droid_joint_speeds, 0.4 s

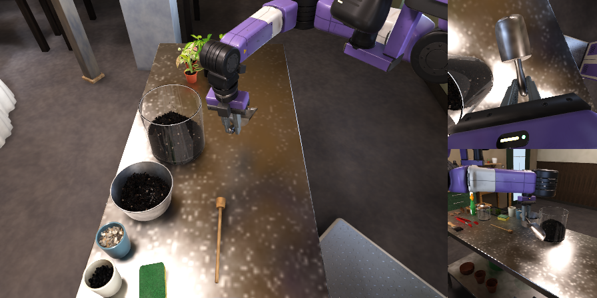R joints 4 87 -93 102 -90 96 161, 674 315 180, -3 -15 -99, -88 -46 10, 21. Torso joints 553. Camera 213 772 837, 48 -44 -76, -68 -73 -1

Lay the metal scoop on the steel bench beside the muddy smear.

[-0.28, -0.21, -0.45, -0.30, -0.25, 0.00, 0.15, 1.00, 0.000]
